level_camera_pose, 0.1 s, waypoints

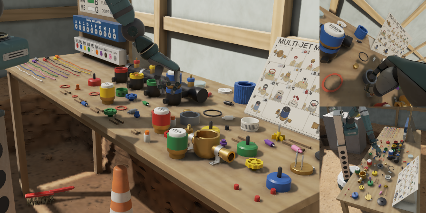R 29 400 1357, 0 100 0, 100 0 3, 9, tips 15 30 124, 16 64 126, 6 44 74. Base. Camera 504, 0 32 95, 100 -1 0
R507600589500600500600500503009t500500500i500500500m500500500 B500500500

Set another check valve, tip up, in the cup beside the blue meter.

R511601578500600500600500501008
